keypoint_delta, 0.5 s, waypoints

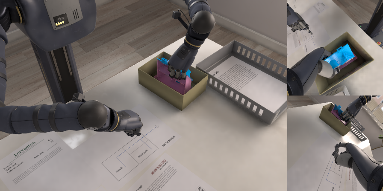R -71 717 532, 0 100 0, 73 0 68, 0, tips 33 78 94, 29 110 121, 5 40 64, -10 38 59, -22 38 55. L 115 687 809, 11 93 35, 73 -32 60, 14, tips 15 -31 124, 21 -60 126, 5 -59 124, -12 -57 122, -28 -58 109. Camera 764, -2 71 70, 100 2 0

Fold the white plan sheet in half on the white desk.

R500500500t500500500i500501500m500500500r500500500l500500500 L497488494528487523471512476t500519500i500479500m499479501r500477500l500475501
